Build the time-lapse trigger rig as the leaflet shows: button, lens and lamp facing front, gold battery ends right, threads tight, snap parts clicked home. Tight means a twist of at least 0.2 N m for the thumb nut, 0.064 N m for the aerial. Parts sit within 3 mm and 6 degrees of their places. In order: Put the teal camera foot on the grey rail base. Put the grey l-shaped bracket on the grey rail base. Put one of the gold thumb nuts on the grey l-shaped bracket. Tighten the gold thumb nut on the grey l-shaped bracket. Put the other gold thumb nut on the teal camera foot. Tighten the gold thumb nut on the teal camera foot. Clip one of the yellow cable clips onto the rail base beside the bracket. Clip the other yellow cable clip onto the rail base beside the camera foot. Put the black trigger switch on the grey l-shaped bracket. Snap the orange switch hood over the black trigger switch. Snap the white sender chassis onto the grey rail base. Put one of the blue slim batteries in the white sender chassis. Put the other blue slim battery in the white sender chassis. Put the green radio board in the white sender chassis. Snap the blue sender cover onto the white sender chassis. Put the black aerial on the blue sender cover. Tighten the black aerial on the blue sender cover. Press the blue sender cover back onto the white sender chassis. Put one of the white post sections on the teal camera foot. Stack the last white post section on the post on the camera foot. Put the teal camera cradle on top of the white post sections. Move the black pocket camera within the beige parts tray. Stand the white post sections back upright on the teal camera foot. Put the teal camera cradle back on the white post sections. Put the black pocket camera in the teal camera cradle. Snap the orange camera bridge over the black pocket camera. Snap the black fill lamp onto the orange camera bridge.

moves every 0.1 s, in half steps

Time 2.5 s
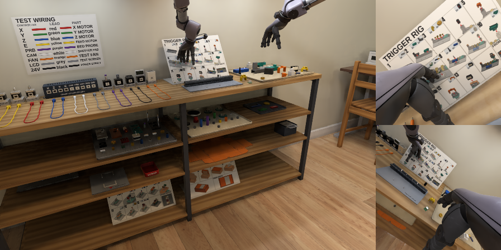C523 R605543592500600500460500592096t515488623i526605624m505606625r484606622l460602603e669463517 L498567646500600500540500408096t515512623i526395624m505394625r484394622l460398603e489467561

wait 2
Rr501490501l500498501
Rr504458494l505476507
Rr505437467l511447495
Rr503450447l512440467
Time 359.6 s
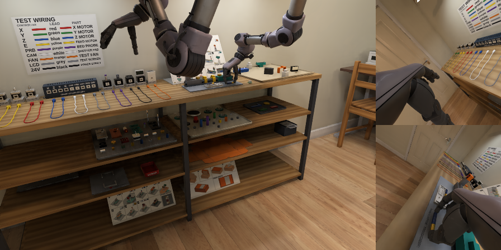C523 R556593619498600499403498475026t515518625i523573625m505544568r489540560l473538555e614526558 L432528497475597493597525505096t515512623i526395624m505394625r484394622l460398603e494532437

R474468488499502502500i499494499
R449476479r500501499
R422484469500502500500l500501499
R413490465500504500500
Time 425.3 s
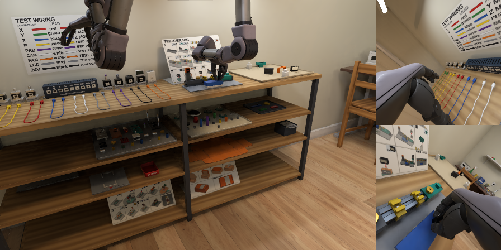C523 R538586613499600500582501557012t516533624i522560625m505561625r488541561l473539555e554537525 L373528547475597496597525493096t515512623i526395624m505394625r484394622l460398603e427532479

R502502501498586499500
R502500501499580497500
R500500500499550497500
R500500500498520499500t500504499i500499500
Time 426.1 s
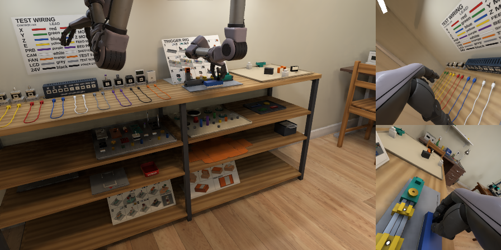C523 R538586614500600500600500507013t515533624i522560625m505561625r488541561l473539555e547539538 L374528547475597496597525493096t515512623i526395624m505394625r484394622l460398603e427532479

R501496498500466500500t500499500i500501500m500501500
R501494498500446500500
R499494497500418500500t500499500i500501500m500502500
R499496497502396501500t500499500i500501500
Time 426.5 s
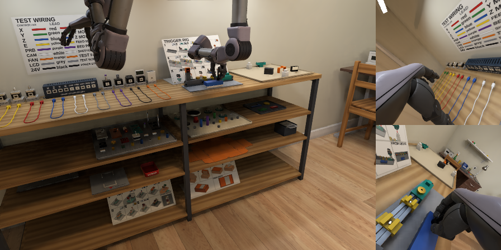C523 R538586614500600499589500545015t515531624i522561626m505562625r488541561l473539555e551538529 L374528547475597496597525493096t515512623i526395624m505394625r484394622l460398603e427532480

R501498498502388501500t500497500i500503500m500503500
R501500498502384501500t500496500i500504500m500503500
R501498498502382501500i500504500r500500501l500500501
R501498498502384504500r500499503l500499502
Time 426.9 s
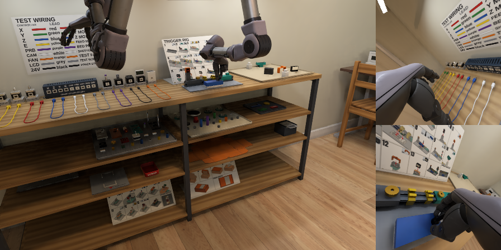C523 R538586613501600499527501596023t515528624i522565626m505565625r488541561l473539555e569533517 L374528547475597496597525493096t515512623i526395624m505394625r484394622l460398603e427532480

R501498498502384504500r500499504l500499503
R501496498501384503500l500499503
R501496498501386503500r500500502
R502498501501384503500
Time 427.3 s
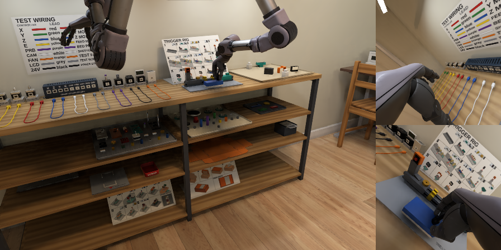C523 R539586613501600500446501584024t515527624i522566626m505566625r489540565l473537559e598523527 L374528547475597496597525493096t515512623i526395624m505394625r484394622l460398603e427532479

R502500501501384503500r500500501
R501500503498384503500
R501502503498382503500
R501502503498392503500
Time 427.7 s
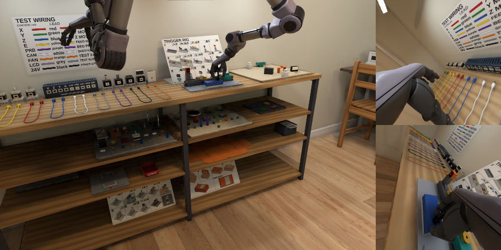C523 R539587613501600500401501515024t515527624i522566626m505566625r489540566l473537559e612511553 L374528547475597496597525493096t515512623i526395624m505394625r484394622l460398603e427532480

R497500501498432503500
R498498499498474503500
R501500498499494502500
hold
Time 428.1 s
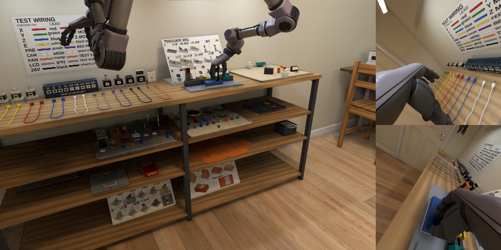C523 R539587613500600500401500484024t515527624i522566626m505566625r489540566l473537559e610511560 L374528547475597496597525493096t515512623i526395624m505394625r484394622l460398603e427532479

hold
hold
hold
R497500501500504500500t500504500i500496500m500497501
R497500501500506500500t500505500i499494500m500496501
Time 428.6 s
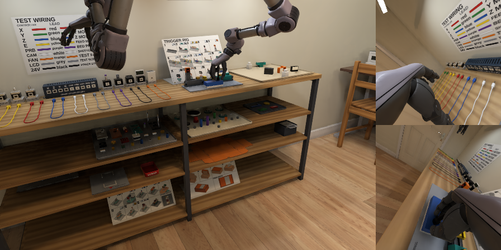C523 R539587613500600500401500485022t515528624i522566626m505565625r489540566l473537559e610511560 L374528547475597496597525493096t515512623i526395624m505394625r484394622l460398603e427532479

R500500500500510500500t500505500i499494500m500495500
R500500500500516500500t500505500i499494500m500494500
R501500498500526500500t500504500i500498500
R501500498500536500500t500503499i500497499m500498499r500500499
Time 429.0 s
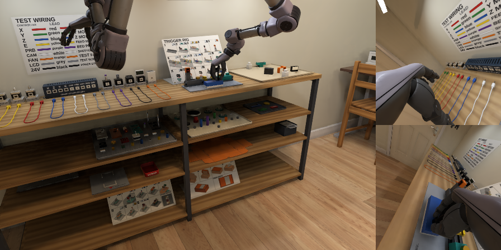C523 R539587613500600500400500494013t515532625i522560626m505560626r489540566l473537559e612510558 L374528547475597496597525493096t515512623i526395624m505394625r484394622l460398603e427532479

R501500498500560500500t501504498r500500497l500501498
R500502500501580498500m500498498l500500498
R498500499501588498500t501502499r500500497l500500497
R498500499500590500500r500501498l500500498
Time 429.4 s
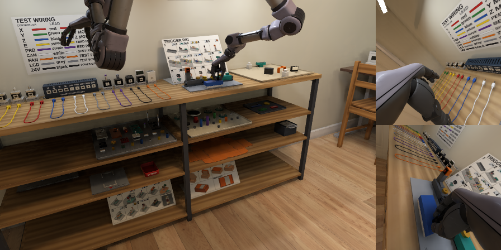C523 R539587613500600499412500547012t515533624i522560626m505561625r489540563l473538557e610514544 L374528547475597496597525493096t515512623i526395624m505394625r484394622l460398603e427532479

R498500499500592500500i500497499r500501498
R500500500501594498500l500501499
R500502500502592497500
R500502500501592498500
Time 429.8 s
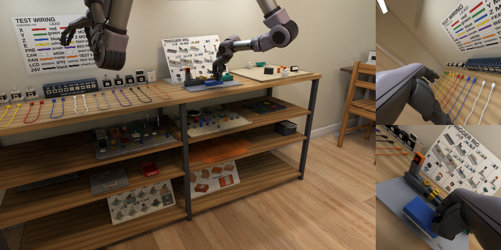C523 R538586613499600499460500592012t515533624i522560626m505561625r488541561l473539555e593525524 L374528547475597496597525493096t515512623i526395624m505394625r484394622l460398603e427532479

R500502500501592498500
R500502500499590497500
R497502501499594497500t500502500
R500502500499592497500
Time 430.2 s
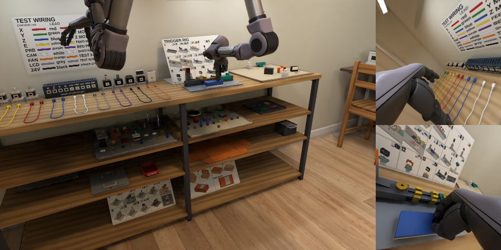C523 R538587613499600500526501597012t515533624i522560626m505560625r488541561l473539555e570533517 L374528547475597496597525493096t515512623i526395624m505394625r484394622l460398603e427532479

R500502500499592497500
R500502500499590497500t500503499
R499502502498590499500
R500502500498590499500
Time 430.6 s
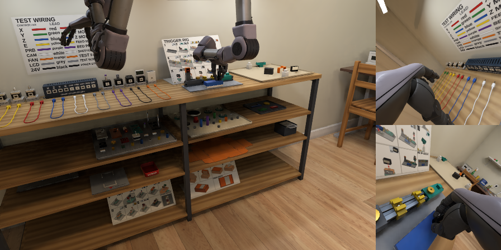C523 R538587614499600501581500559012t515533624i522560626m505560625r488541561l473539555e554537524 L374528547475597496597525493096t515512623i526395624m505394625r484394622l460398603e427532479

R500500500497590498500
R500500500497584498500
R500500500497556498500
hold
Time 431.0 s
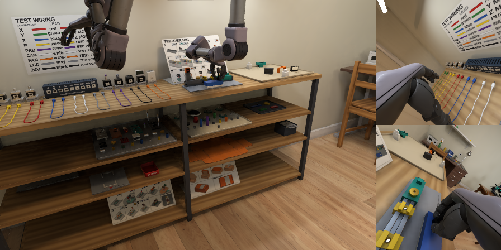C523 R538586614500600501600500507012t514533624i522560626m505560625r488541561l473539555e547539537 L374528547475597496597525493096t515512623i526395624m505394625r484394622l460398603e427532479

hold
hold
R500500500500494500500t501502500m500499500
R500498500500486500500t500501500i500499500
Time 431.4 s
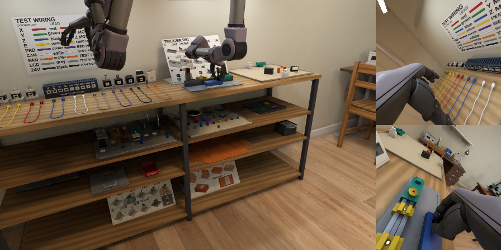C523 R538586614500600500600500507012t515533624i522560626m505560625r488541561l473539555e547539538 L374528547475597496597525493096t515512623i526395624m505394625r484394622l460398603e427532479

R498496499500466500500t500499500i500501500m500501500
R498494499499446502500
R499494497499420502500t500499500i500501500m500501500
R501496498502400501500t500499500i500501500m500501500
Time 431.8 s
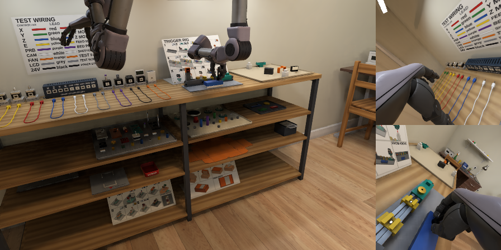C523 R538586614500600499593500537015t515532624i522562626m505562625r488541561l473539555e551538529 L374528547475597496597525493096t515512623i526395624m505394625r484394622l460398603e427532480

R502500497502392501500t500497500i500503500m500503500
R502500497502388501500t500497500i500503500m500504500
R501500498502390501500i500503500r500500501
R501500498503390502500t500498500i500503500r500499503l500499502
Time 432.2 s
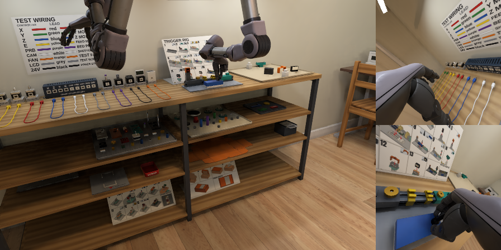C523 R538586613501600499529501596021t515529624i522565626m505565625r488541561l473539555e568533517 L374528547475597496597525493096t515512623i526395624m505394625r484394622l460398603e427532480

R501498498502390504500m500501500r500499504l500499503
R503498499501390503500l500499503
R503498499499388502500r500500502l500500502
R503498499499388502500l500500502
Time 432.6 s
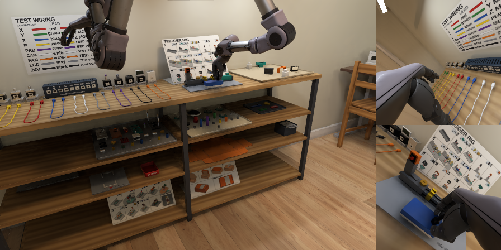C523 R538586613501600500451501587024t515528624i522567626m505566626r489540565l473538558e595524526 L374528547475597496597525493096t515512623i526395624m505394625r484394622l460398603e427532480

R503500499498388503500r500500501
R502502501498388503500
R501504503498390503500
R501504503498394503500
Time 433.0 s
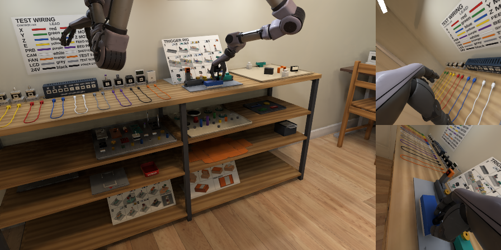C523 R539587613501600501403501524024t514528624i522567626m505566626r489540566l473538560e612512550 L374528547475597496597525493096t515512623i526395624m505394625r484394622l460398603e427532480

R501500503498434503500
hold
R501500498497496501500
R500500500
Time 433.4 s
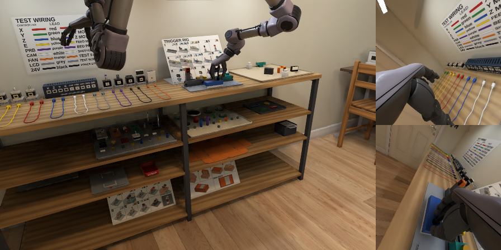C523 R539587613500600500400500495024t514528624i522567626m505566626r489540566l473538560e612510558 L374528547475597496597525493096t515512623i526395624m505394625r484394622l460398603e427532479

Rt501501501i500497500m500498500
R501500498498502499500t501504501i499493500m500495500
R501500498500506500500t500505500m500495500
R500500500500512500500t500506500i499494500m500494500
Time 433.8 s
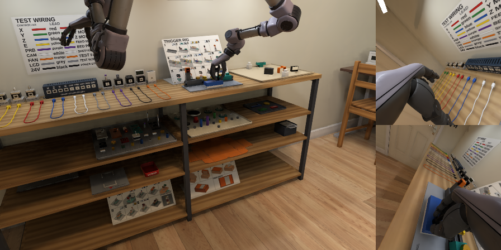C523 R539586613500600500400500497016t515531625i522561626m505562626r489540566l473538560e612510558 L374528547475597496597525493096t515512623i526395624m505394625r484394622l460398603e427532479

R500500500500516500500t500503499i500497499m500499499
R500500500500526500500t500504499i500497499m500498499r500500498l500500498
R502502501500536500500r500500497
R501502498500556500500l500500497
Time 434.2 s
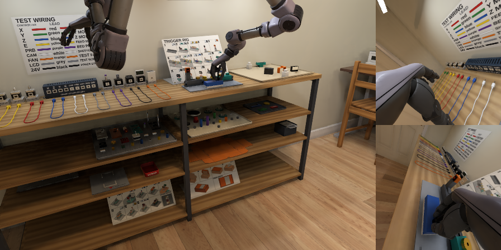C523 R539587613500600500401500515012t515533624i522560626m505562625r489540564l473538558e613510554 L374528547475597496597525493096t515512623i526395624m505394625r484394622l460398603e427532479

R500500500501576498500t501503499m500498499r500500497
R500500500501586498500i500497499r500501498l500501498
R500500500501588498500t501502499r500501498
R500500500501586498500l500501499
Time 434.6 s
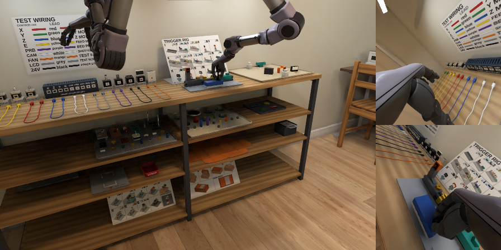C523 R538587613500600499427500568012t515534624i522560626m505562625r489541561l473538556e605518535 L373528547475597496597525493096t515512623i526395624m505394625r484394622l460398603e427532479

R499502502501588498500m500497499
R501502503501588498500
R502500504501588498500
R503500502502588497500
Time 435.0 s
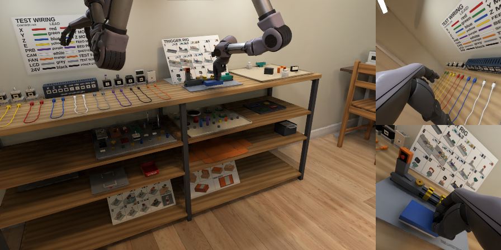C523 R538587613499600499483501599012t515534624i522559625m505562625r488541561l473539555e585528520 L373528547475597496597525493096t515512623i526395624m505394625r484394622l460398603e427532479

R502500501502588497500
R502500501499588497500
R502500501499588497500
R502500501499586497500
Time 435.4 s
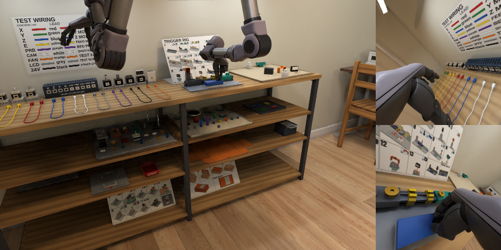C523 R538587613499600500546501589012t515533624i522559625m505561625r488541561l473539555e564534518 L373528547475597496597525493096t515512623i526395624m505394625r484394622l460398603e427532479

R502500501501586498500
R502502501498588499500i500499500
R500502500498588499500
R502502501498586499500
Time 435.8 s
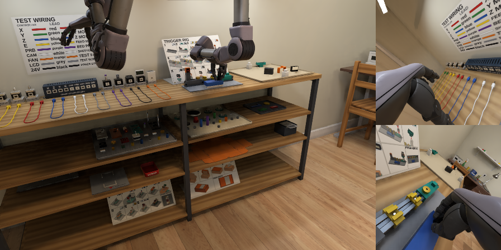C523 R538586614499600501590501544011t515533624i521557625m505562625r488541561l473539555e551538529 L374528547475597496597525493096t515512623i526395624m505394625r484394622l460398603e427532479

R501502498498582499500i500501500
R502502497498552499500
R500502496498518499500m500496499
Rm500496498
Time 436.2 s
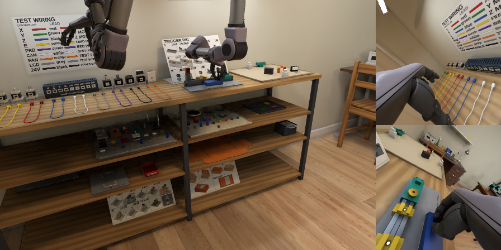C523 R538586614500600501600500506011t516534624i521558625m505562626r488541561l473539555e547539538 L374528547475597496597525493096t515512623i526395624m505394625r484394622l460398603e427532479

hold
hold
hold
hold
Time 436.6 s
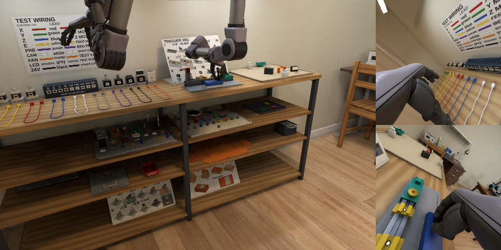C523 R538586614500600501600500506011t516534624i521558625m505562625r488541561l473539555e547539538 L374528547475597496597525493096t515512623i526395624m505394625r484394622l460398603e427532479

R501500498498494499500m500497499
R501500498498484499500t500501500m500499500
R499496497500466500500t500499500m500501500
R499494497501446503500i500501500
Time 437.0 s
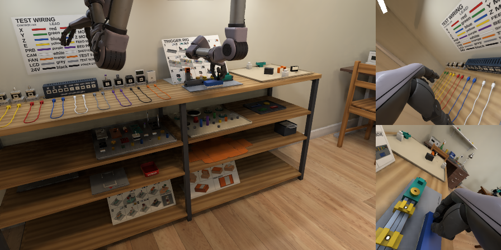C523 R538586614500600500598500517012t516533624i521559625m505562625r488541561l473539555e548538535 L374528547475597496597525493096t515512623i526395624m505394625r484394622l460398603e427532479

R499496497502422501500t500499500i500501500m500501500
R501498498500404500500t500499500i500501500m500502500
R501500498500398500500t500497500i500503500m500503500
R503500499502396501500t500496500i500503500m500503500
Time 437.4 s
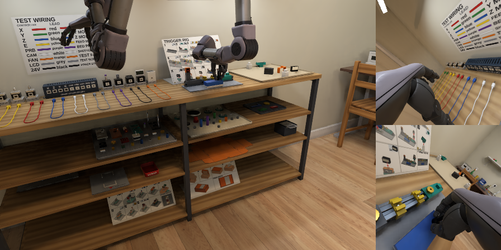C523 R538586613500600498570501572017t516531624i522562625m505564625r488541561l473539555e557536522 L374528547475597496597525493096t515512623i526395624m505394625r484394622l460398603e427532479

R501502498503394502500t500497500i500503499
R501502498503404502500t500499500i500502500r500500501l500500501
R500500500503436502500i500503500r500500502
hold
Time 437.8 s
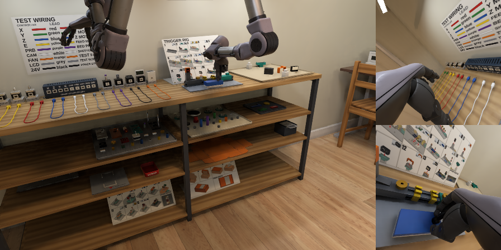C523 R539587613500600499514501599022t516529624i522565625m505566625r489541562l473539556e574532517 L374528547475597496597525493096t515512623i526395624m505394625r484394622l460398603e427532479

R497500501502494501500t499500500
hold
R500500500m500498500r500499504l500499503
Rt500504500i500496500m500495500
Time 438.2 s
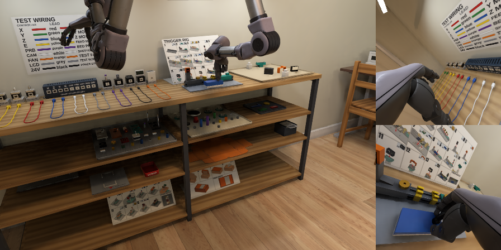C523 R538587613500600500512500599022t515529624i522566625m505566625r489541563l473539557e574531517 L374528547475597496597525493096t515512623i526395624m505394625r484394622l460398603e427532479

hold
R499502502i500496500m500495500
R497504501t500503500i500496500m500495500
R497504501500510500500t500503500i500496500m500495500
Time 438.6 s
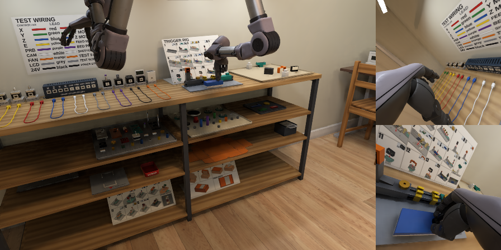C523 R538587613500600500512500599014t515532624i522562625m505560626r489540566l473538559e574531517 L374528547475597496597525493096t515512623i526395624m505394625r484394622l460398603e427532479

R498502499500520500500t500503500i500495500m500501500
R498504499500532500500i500499500m500498499
R498504499500542500500t501511497i500496498m500493497r500500498l500500499
R498504499500548500500t503518493i499492496m500489495r500500497l500500497
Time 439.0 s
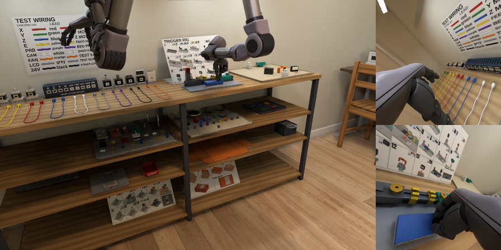C523 R538587613500600500533500594012t514533624i522560625m505560626r489540566l473538559e568533517 L374528547475597496597525493096t515512623i526395624m505394625r484394622l460398603e427532479

R500504500500548500500t504520492i499490496m500488494r500500497
R500502500498548499500t505520493m500488495r500500497l500500498
R500502500498548499500r500500497l500500498
R500502500500548500500r500500497l500500498
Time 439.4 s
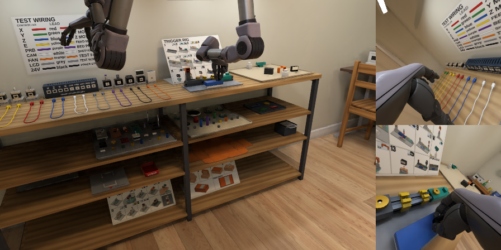C523 R538587614500600500563500578010t513534624i521558624m505559625r489540562l473538556e559536521 L374528547475597496597525493096t515512623i526395624m505394625r484394622l460398603e427532479

R500502500500548500500
R498502499498550499500t506520493r500501497l500501498
R498502499498546499500
R498502499498528499500
